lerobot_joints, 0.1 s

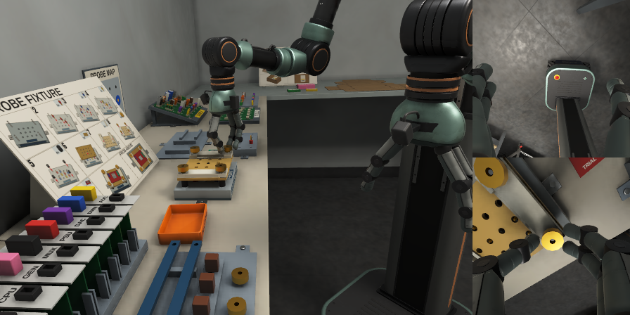R joints 10 11 91 12 -101 169, 471 -304 83, 0 0 -100, -98 -20 0, 26, tips 0 -22 145, 12 22 147, -12 21 147. L joints 13 -9 93 -10 -106 89, 484 183 114, 0 0 -100, 0 -100 0, 126, tips 0 75 145, 12 -74 147, -12 -74 147. Torso joints 880. Base. Camera 941 367 348, -56 -75 -35, -79 61 -5
{"right_j1.pos": 10.0, "right_j2.pos": 11.2, "right_j3.pos": 91.4, "right_j4.pos": 11.5, "right_j5.pos": -101.3, "right_j6.pos": 168.8, "right_grip.pos": 21, "right_thumb_x.pos": 0.0, "right_thumb_y.pos": -22.2, "right_thumb_z.pos": 145.4, "right_index_x.pos": 11.5, "right_index_y.pos": 21.7, "right_index_z.pos": 147.0, "right_middle_x.pos": -11.5, "right_middle_y.pos": 20.9, "right_middle_z.pos": 146.7, "left_j1.pos": 13.1, "left_j2.pos": -9.4, "left_j3.pos": 93.4, "left_j4.pos": -9.5, "left_j5.pos": -106.5, "left_j6.pos": 89.4, "left_grip.pos": 100, "left_thumb_x.pos": 0.0, "left_thumb_y.pos": 75.1, "left_thumb_z.pos": 145.4, "left_index_x.pos": 11.5, "left_index_y.pos": -74.1, "left_index_z.pos": 146.5, "left_middle_x.pos": -11.5, "left_middle_y.pos": -74.1, "left_middle_z.pos": 146.5, "t1.pos": 880.1, "forward.pos": 0.0, "left.pos": 0.0, "turn_left.pos": 0.0}

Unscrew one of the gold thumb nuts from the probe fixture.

{"right_j1.pos": 10.0, "right_j2.pos": 11.2, "right_j3.pos": 91.5, "right_j4.pos": 11.4, "right_j5.pos": -101.5, "right_j6.pos": 168.7, "right_grip.pos": 13, "right_thumb_x.pos": 0.0, "right_thumb_y.pos": -17.5, "right_thumb_z.pos": 145.4, "right_index_x.pos": 11.5, "right_index_y.pos": 16.0, "right_index_z.pos": 147.0, "right_middle_x.pos": -11.5, "right_middle_y.pos": 16.2, "right_middle_z.pos": 146.7, "left_j1.pos": 13.1, "left_j2.pos": -9.4, "left_j3.pos": 93.4, "left_j4.pos": -9.5, "left_j5.pos": -106.5, "left_j6.pos": 89.4, "left_grip.pos": 100, "left_thumb_x.pos": 0.0, "left_thumb_y.pos": 75.2, "left_thumb_z.pos": 145.4, "left_index_x.pos": 11.5, "left_index_y.pos": -74.1, "left_index_z.pos": 146.5, "left_middle_x.pos": -11.5, "left_middle_y.pos": -74.1, "left_middle_z.pos": 146.5, "t1.pos": 880.1, "forward.pos": 0.0, "left.pos": -0.1, "turn_left.pos": 0.0}
